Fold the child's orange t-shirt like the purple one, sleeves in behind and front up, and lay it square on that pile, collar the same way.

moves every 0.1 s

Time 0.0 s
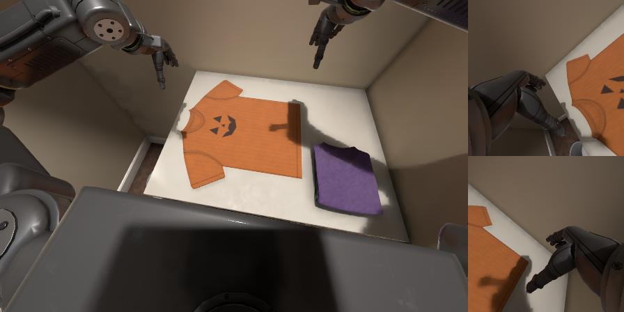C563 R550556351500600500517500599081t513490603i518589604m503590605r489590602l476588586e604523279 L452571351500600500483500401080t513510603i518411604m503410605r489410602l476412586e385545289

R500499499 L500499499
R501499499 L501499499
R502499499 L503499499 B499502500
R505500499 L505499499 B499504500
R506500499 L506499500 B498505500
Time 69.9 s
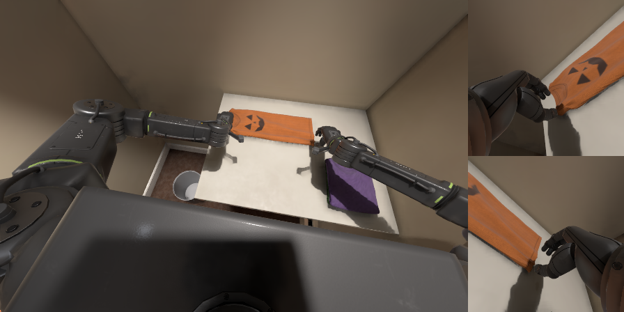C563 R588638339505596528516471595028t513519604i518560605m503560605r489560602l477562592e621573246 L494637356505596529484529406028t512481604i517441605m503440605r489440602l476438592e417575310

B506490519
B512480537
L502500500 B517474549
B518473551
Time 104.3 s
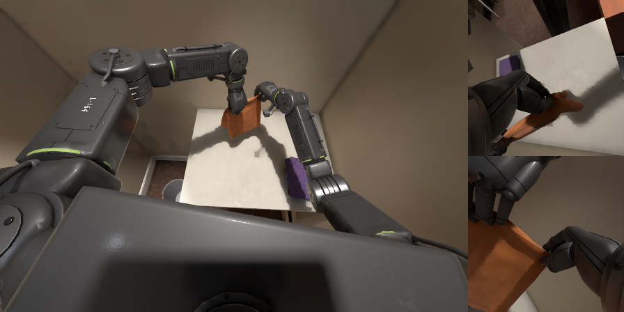C563 R523620380479589541458454578002t511536602i518550606m504552607r489543603l477544591e563607274 L494619364478588542458453578000t516462602i517449607m503452606r489458603l477457592e440554321

R467499512500495500500 L469499506500494500500 B493498479
R468498510501495500500 L471499505500495500500 B494498480
R470498509501495500500 L472499505500495500500 B495498482
R473499509500495500500 L475499505500495500500e487497498 B495498483
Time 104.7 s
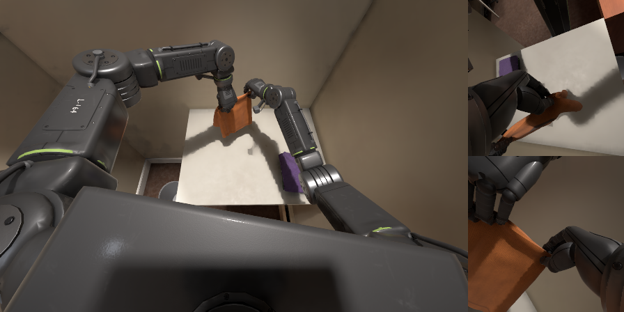C563 R514619383477589540454454576002t511536602i518550606m504552607r489543603l477544591e558603279 L486619366476588540454453575000t516462602i517449607m503452606r489458603l477457592e434554321

R475499508500496500500 L478499504500496500500 B495498485
R478499506500497500500 L480499502500496500500 B496498486
R481498504500497500500 L482499501 B497498488
R484498503 L485499501500497501500 B497499490
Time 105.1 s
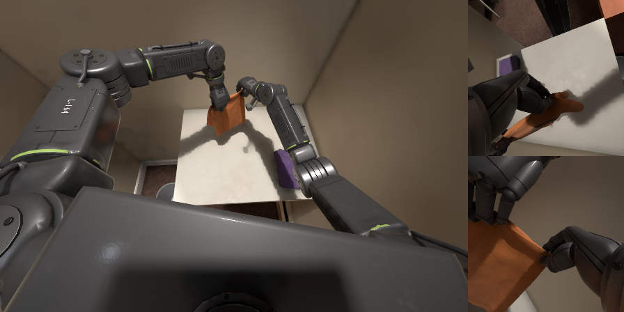C563 R506620386475589539451454574002t511536602i518550606m504552607r489543603l477544591e554600283 L479620368474588539451453573000t516462602i517449607m503452606r489458603l477457592e429553320

R487499503500498500500 L488499501 B497499492
R490500501500498500500 L490499500500498500500 B498499494
R493499500 L493499499 B499499497
hold
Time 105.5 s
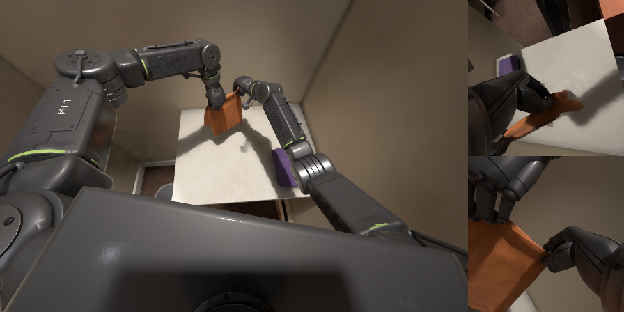C563 R502620387474589538449454573002t511536602i518550606m504552607r489543603l477544591e552598285 L475620368473588538449453572000t516462602i517449607m503452606r489458603l477457592e427553319

hold
hold
hold
hold
hold
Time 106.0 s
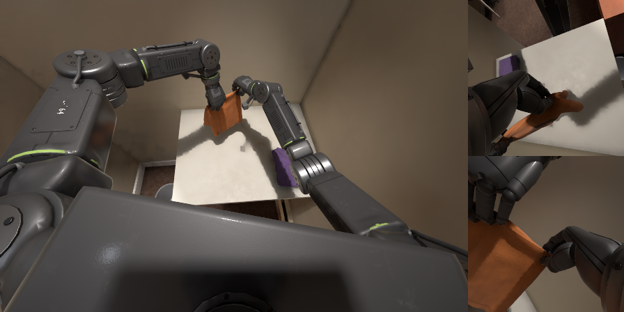C563 R502620387474589538449454573002t511536602i518550606m504552607r489543603l477544591e552598285 L475620368473588538449453572000t516462602i517449607m503452606r489458603l477457592e427553319

hold
hold
hold
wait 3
B500500499
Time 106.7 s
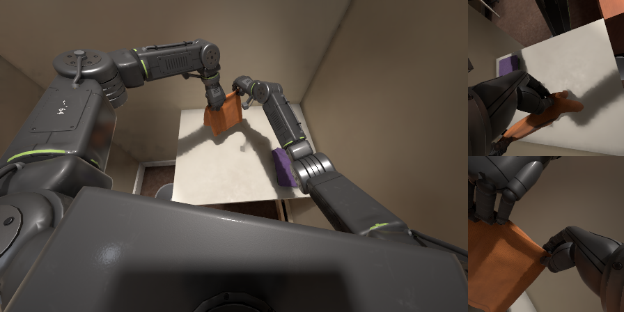C563 R502620387474589538449454573002t511536602i518550606m504552607r489543603l477544591e552598285 L475620368473588538449453572000t516462602i517449607m503452606r489458603l477457592e427553319

B500500498
B500500496
B500500494
B500500492
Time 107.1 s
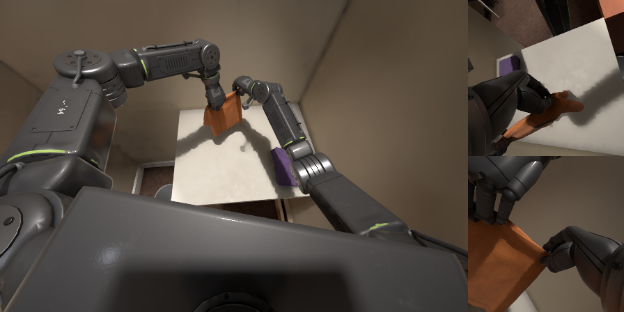C563 R502620387474589538449454573002t511536602i518550606m504552607r489543603l477544591e552598285 L475620368473588538449453572000t516462602i517449607m503452606r489458603l477457592e427553319

B500500491
B500500489
B500500488
B500500486
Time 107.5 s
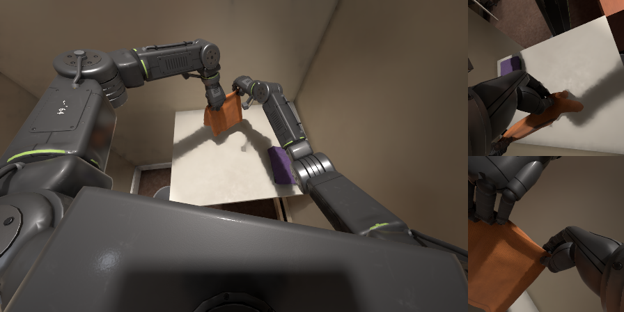C563 R502620387474589538449454573002t511536602i518550606m504552607r489543603l477544591e551598285 L475620368473588538449453572000t516462602i517449607m503452606r489458603l477457592e426553318

B500500485
B500500484
B500500483
B500500481
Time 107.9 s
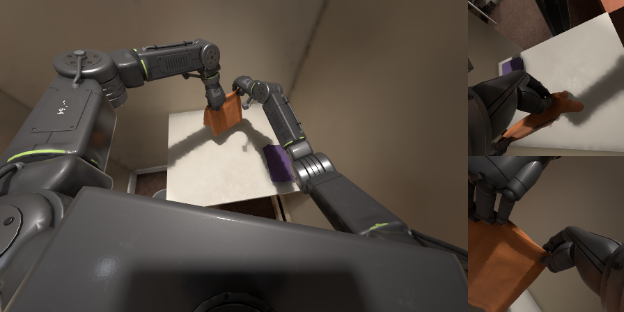C563 R502620387474589538449454573002t511536602i518550606m504552607r489543603l477544591e551598285 L475620368473588538449453572000t516462602i517449607m503452606r489458603l477457592e426553318

B500500480
B500500479
B500500478
B500500477
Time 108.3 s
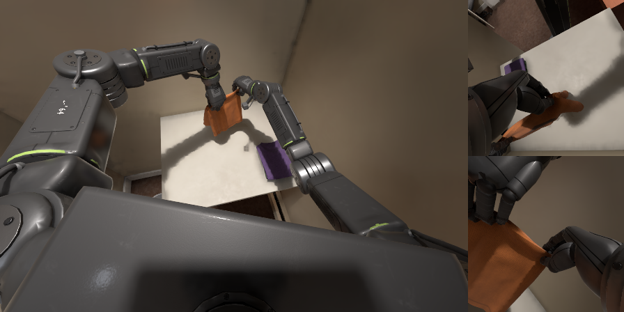C563 R502620387474589538449454573002t510536602i518550606m504552607r489543603l477544591e551598285 L475620368473588538449453572000t516462602i517449607m503452606r489458603l477457592e426553318

B500500477
B500500476
B500500476
B500500475
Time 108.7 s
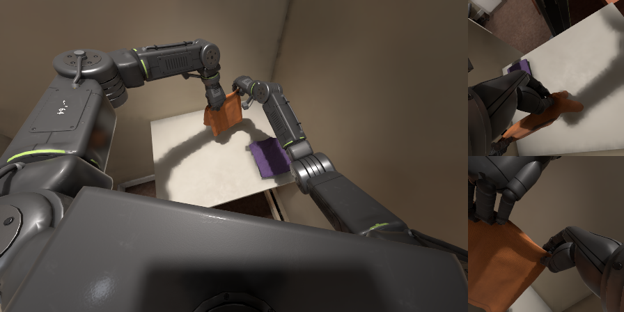C563 R502620387474589538449454573002t510536602i518550606m505552607r489543603l477544591e551598285 L475620368473588538449453572000t516462602i517449607m503452606r489458603l477457592e426553318

B500500475
B500500475
B500500475
B500500475
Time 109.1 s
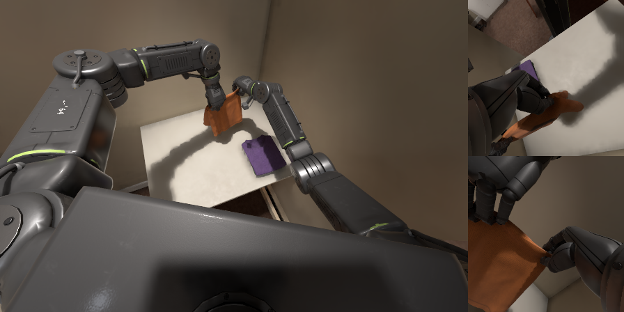C563 R502620387474589538449454573002t510536602i518550606m505552607r489543603l477544591e552598285 L475620368473588538449453572000t516461602i517449607m503452606r489458603l477457592e427553319

B500500476
B500500476
B500500476
B500500477
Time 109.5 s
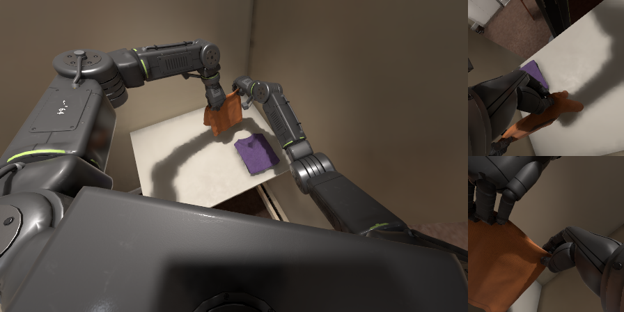C563 R502620387474589538449454573002t510536602i518549606m505553607r489543603l477544591e551598285 L475620368473588538449453572000t516461602i517449607m503452606r489458603l477457592e426553318

B500500478
B500500478
B500500479
B500500481
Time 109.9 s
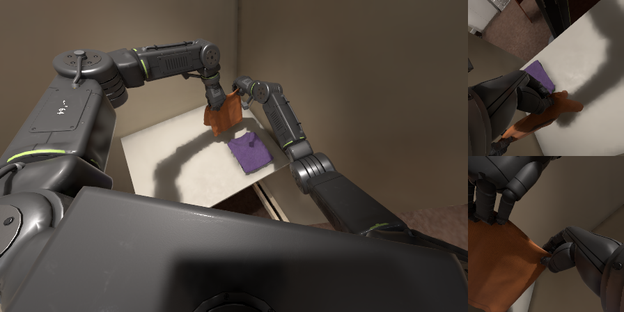C563 R502620387474589538449454573002t510536602i518549606m505553607r489543603l477544591e552598285 L475620368473588538449453572000t516461602i517449607m503453606r489458603l477457592e427553319

B500500482
B500500483
B500500484
B500500485
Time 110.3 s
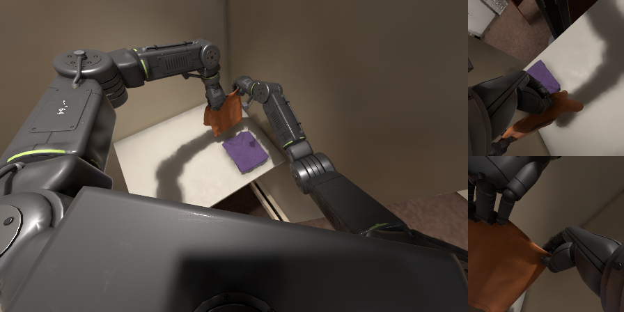C563 R502620387474589538449454573002t509536602i518549606m505553607r489543603l477544591e552598285 L475620368473588538449453572000t517461602i517449607m503453606r489458603l477457592e427553319

B500500486
B500500488
B500500490
B500500492
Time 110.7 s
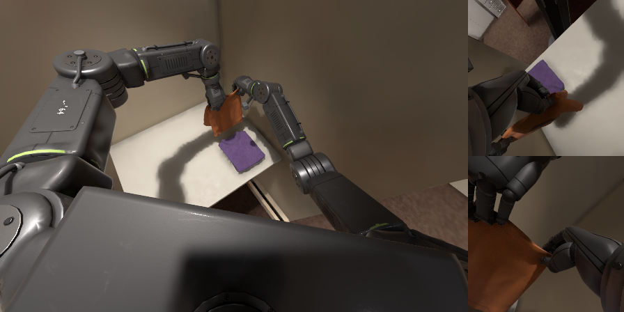C563 R502620387474589538449454573002t509536602i518549606m505553607r489543603l477544591e551598285 L475620368473588538449453572000t517461602i517449607m503453606r489458603l477457592e426553319

B500500493
B500500495
B500500497
hold
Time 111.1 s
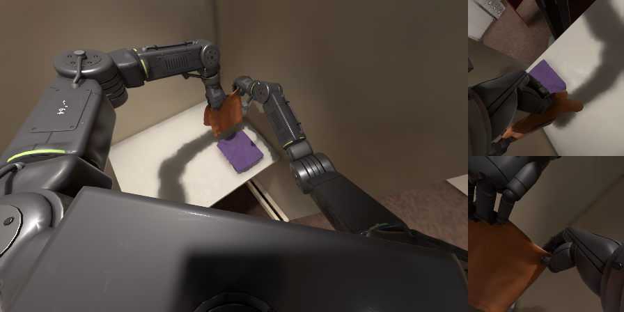C563 R502620387474589538449454573002t509536602i518549606m505553607r489543603l477544591e552598285 L475620368473588538449453572000t517461602i517449607m503453606r489458603l477457592e427553319

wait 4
R501499498 L501500498
R501503497 L501503498
R500506496e504499501 L501507497e504501501
R501510496501500501500e506499501 L501510497e505500501
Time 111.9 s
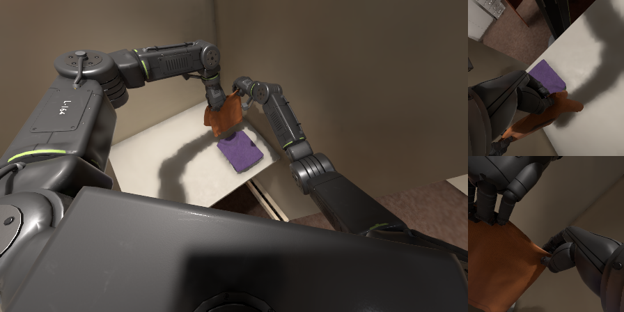C563 R502621387474589538449454573002t509536602i518549606m505553607r489543603l477544591e552598284 L475621368473588538449453572000t517461602i517449607m503453606r489458603l477457592e427554319

R501511496e507499501 L501512496e505499501
R502513495e506500500 L502513495e505500501
R502514494e506500499 L502513494e505501501
R503513493e507501499 L503513493e505501501
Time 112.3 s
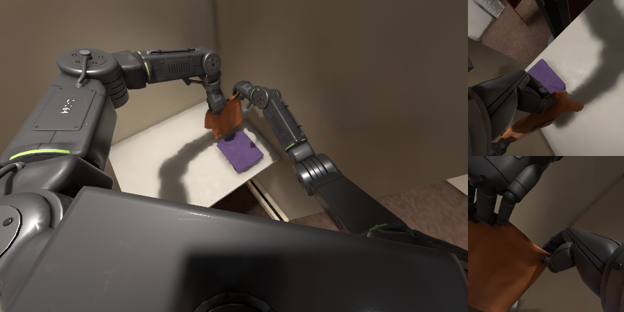C563 R502625386473588539449453572002t509536602i518549606m505553607r489543603l477544591e554599284 L475625367473588538449453572000t517461602i517449607m503453606r489458603l477457592e428553319

R504513492e508501498 L503513493e505502501
R505512491 L504512491e506503502
R507512490 L506512490
R507512488 L508512488
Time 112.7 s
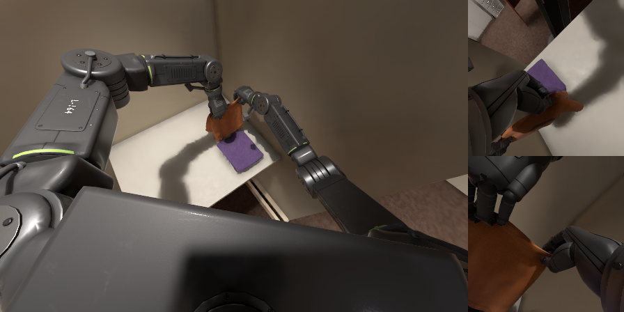C563 R503629384473588539450453572002t509536602i518549606m505553607r489543603l477544591e557600282 L476629365473588538449453572000t517461602i517449607m503453606r489458603l477457592e429554319

R509512486 L509512486
R510511484 L510511485
R511510483 L510510484
R511510484 L511510484
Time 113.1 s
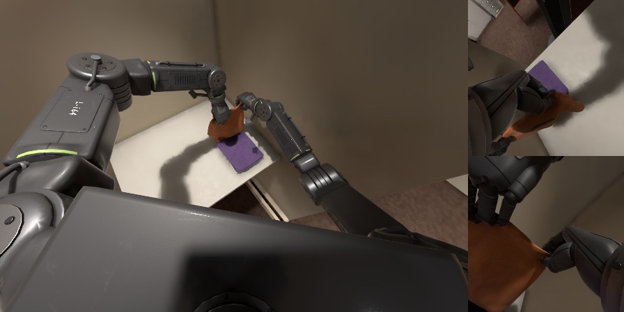C563 R506634380473588539449453572002t509536602i518549606m505553607r489543603l477544591e560604278 L480634361473588538449453572000t517461602i517449607m503453606r489458603l477457592e429556319

R511511484 L510511484
R510511485 L510511484
R510511485 L509511485
R509511486 L509510485
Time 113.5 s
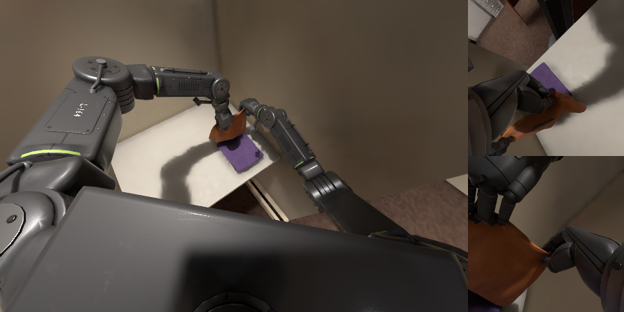C563 R509638375473588539449453572002t509536602i518549606m505553607r489543603l477544591e563607274 L483638356473588538449453572000t517461602i517449607m503453606r489458603l477457592e430558319

R509510486 L509510486
R509510486 L509510486
R509509486 L508510487
R509509487 L508509487
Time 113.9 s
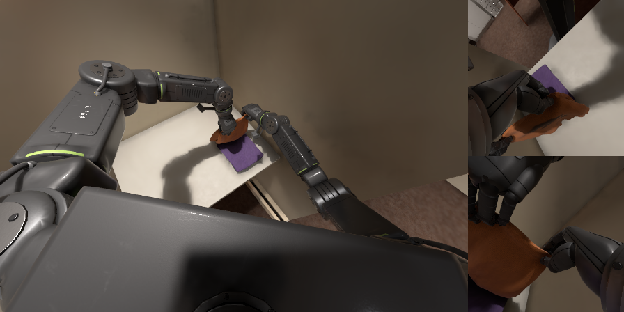C563 R512641372473588539450453572002t509536602i518549606m505553607r489543603l477544591e566609270 L485641353473588538449453572000t517461602i517449607m503453606r489458603l477457592e431559319

R508508487 L508508487
R507507488 L508507488
R507507489 L507507489
R506506490 L506506490
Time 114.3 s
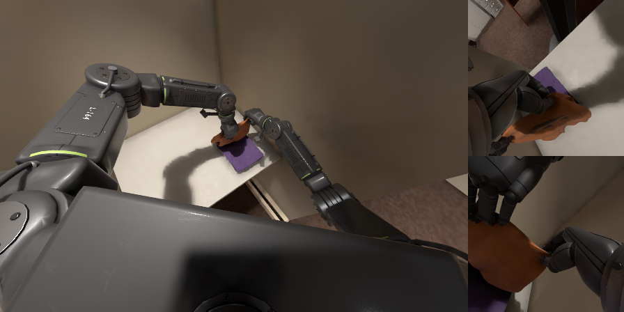C563 R515644368473588539449453572002t509536602i518549606m505553607r489543603l477544591e568611266 L488644349473588538449453572000t517461602i517449607m503453606r489458603l477457592e433561319

R506505491 L505506491
L504504493
R502502496
hold
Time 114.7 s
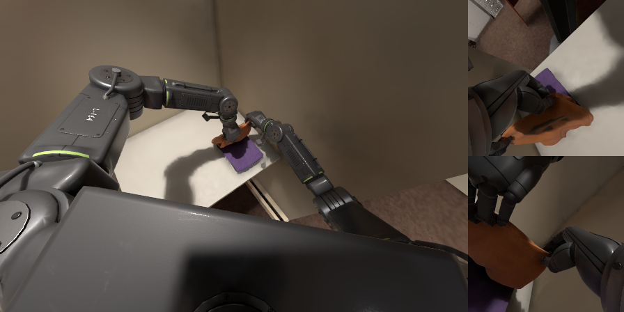C563 R516646366473588539449453572002t509536602i518549606m505553607r489543603l477544591e570611265 L490646347473588538449453572000t517461602i517449607m503453606r489458603l477457592e433562319

hold
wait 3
R501499499
R502499499 L501499499
hold
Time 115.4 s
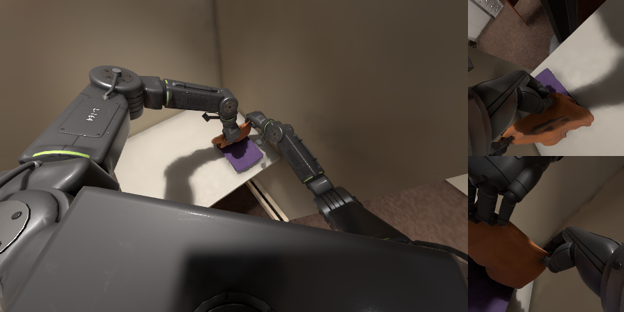C563 R516646366473588539449453572002t509536602i518549606m505553607r489543603l477544591e570611265 L490646347473588538449453572000t517461602i517449607m503453606r489458603l477457592e433562319

hold
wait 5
R502501497 L501501497
R503503495 L503503494
R504506493 L504506492
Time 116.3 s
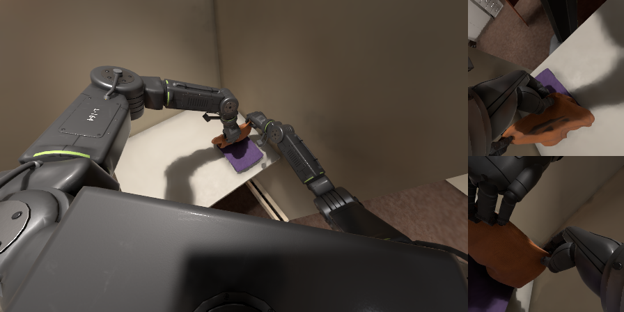C563 R517646365473588539449453572002t509536602i518549606m505553607r489543603l477544591e571611264 L490646346473588538449453572000t517461602i517449607m503453606r489458603l477457592e434562319

R505507492 L505507492
R506508491 L505508491
R506508491 L506509491
R506509490 L506509490
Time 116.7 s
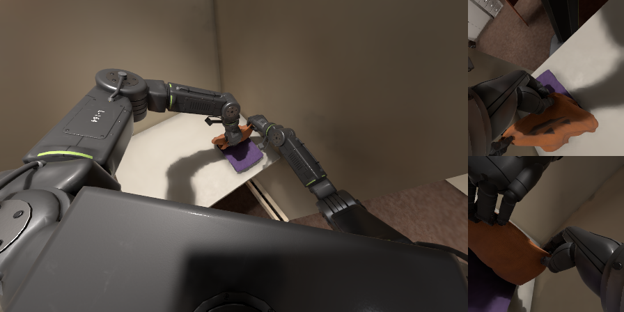C563 R519649363473588539449453572002t509536602i518549606m505553607r489543603l477544591e572612262 L492649344473588538449453572000t517461602i517449607m503453606r489458603l477457592e435564319

R506510490 L506510490
R507510489 L506510489
R507511489 L507511489
R507511489 L507512488
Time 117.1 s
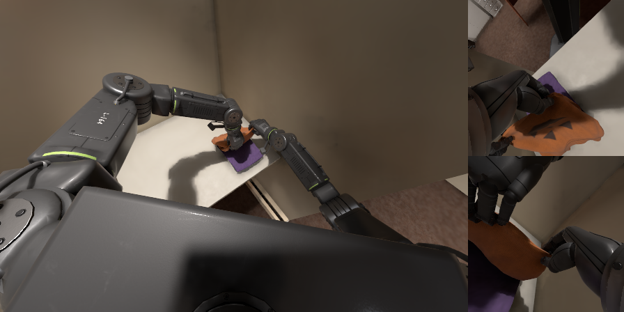C563 R521652360473588539449453572002t509536602i518549606m505553607r489543603l477544591e574613259 L494652342473588538449453572000t517461602i517449607m503453606r489458603l477457592e437566319

R507512489 L507512488
R508512488 L507512488
R508512488 L507512488
R508512488 L507512488
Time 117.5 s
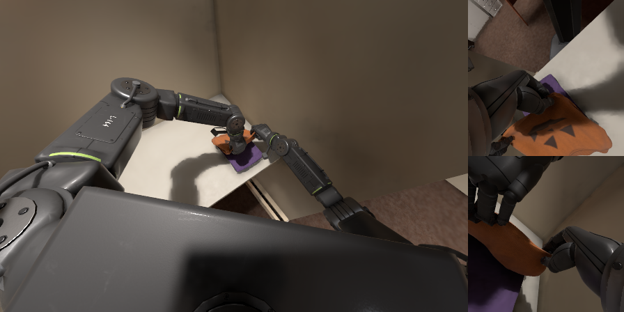C563 R523657356473588539450453572002t509536602i518549606m505553607r489543603l477544591e577613257 L497657338473588538449453572000t517461602i517449607m503453606r489458603l477457592e439569318

R508512488 L507513488
R507512488e508499496 L507512488501500500500
R506512488e508499497 L507512488
R507512489501500501500e509498498 L507512488
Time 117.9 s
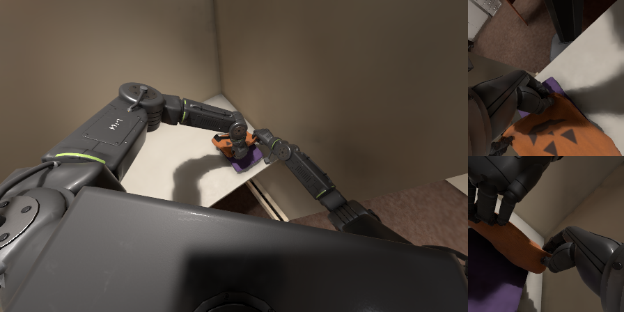C563 R526661353473588539450453572002t509536602i518549606m505553607r489543603l477544591e579613255 L499661334473588539449453572000t517461602i517449607m503453606r489458603l477457592e442572318

R506512489e509497499 L507512489
R507512489e508497499 L506512490501501501500
R506511490e506498498 L506511490
R506511490e502501496 L505511490501500501500
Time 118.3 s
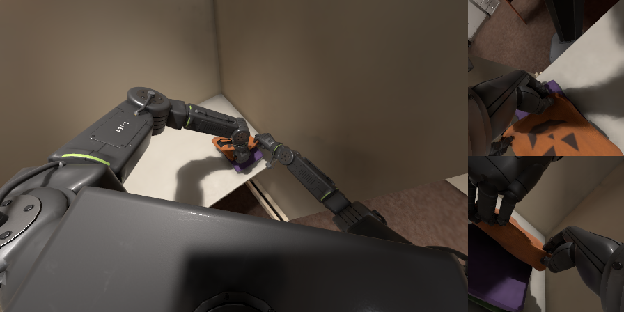C563 R528665350472588540450452572002t509536602i518549606m505553607r489543603l477544591e582612254 L501665332472588539450452572000t517461602i517449607m503453606r489458603l477457592e444574317

R505510491501500500500e499503494 L505510490
R505509491501500501500 L504510491501500500500
R504508492 L504509492501500500500
R504508492501500501500 L504509492
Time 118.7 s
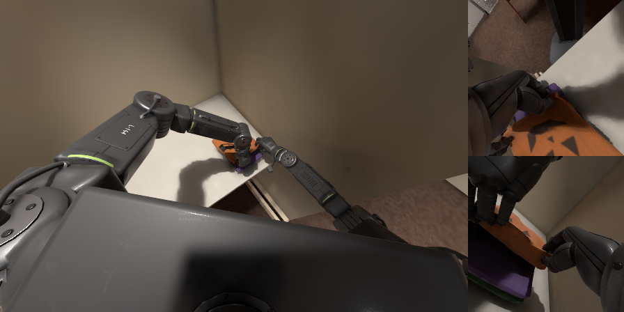C563 R530669347472587540450451571002t509536602i518549606m505553607r489543603l477544591e582613251 L503669329472587540450451571000t517461602i517449607m503453606r489458603l477457592e447577316

R504507493 L503508493501500501500
R502505495 L502505495
hold
hold
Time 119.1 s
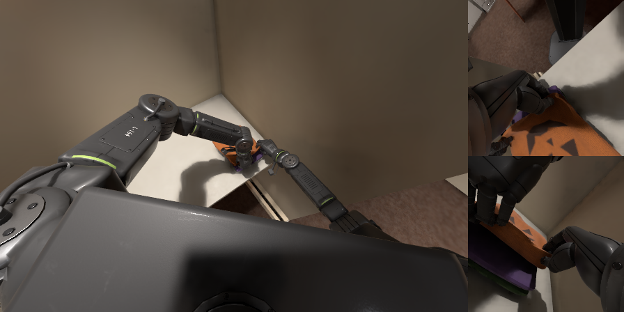C563 R530671346471587541450450571002t509536602i518549606m505553607r489543603l477544591e579615249 L504671327471587541450450571000t517461602i517449607m503453606r489458603l477457592e448578316

hold
R500499499
hold
L500500499
R501500498 L500501498501500499500
R502502498 L501502497
R502503497 L501503497500501499500
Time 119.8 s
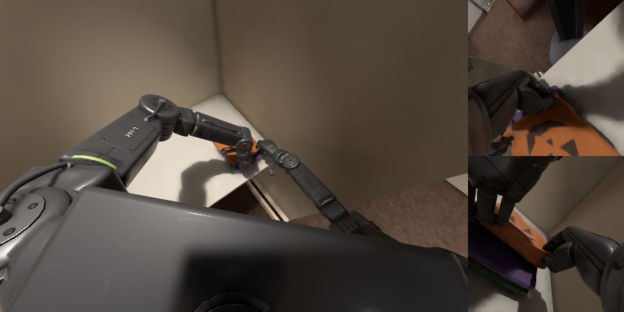C563 R531671346471587541450450571002t509536602i518549606m505553607r489543603l477544591e579615248 L504671327471586541450450571000t517461602i517449607m503453606r489458603l477457592e448578315

R503503496501501500500 L502503496
R503503495 L502504496500501500500
R504504494500502500500 L503504496500501500500
R504504494 L503504496500502500500
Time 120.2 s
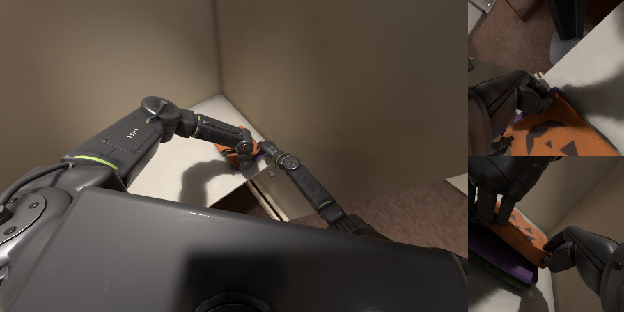C563 R532673345472586541451450571002t509536602i518549606m505553607r489543603l477544591e578616246 L505673326472587541451450571000t517461602i517449607m503453606r489458603l477457592e449580315

R505504495500502500500 L503504496
R504503495 L503504496500502500500
R504504494500502500500 L502503496
R504503494 L502503496501502500500
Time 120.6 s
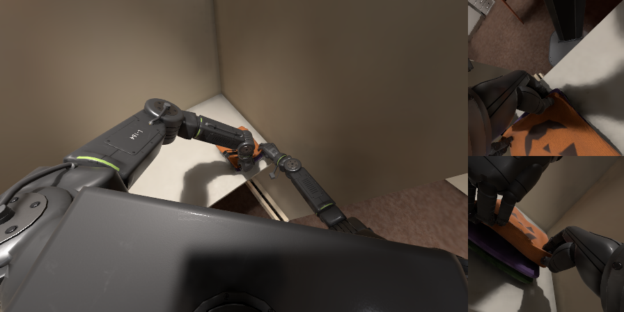C563 R533674343472586542452450572002t509536602i518549606m505553607r489543603l477544591e577617245 L506674325473587542452450572000t517461602i517449607m503453606r489458603l477457592e451581314

R504503495 L502503496
R503502496500501500500
R502502497 L501502497500501500500
R501501498500501500500
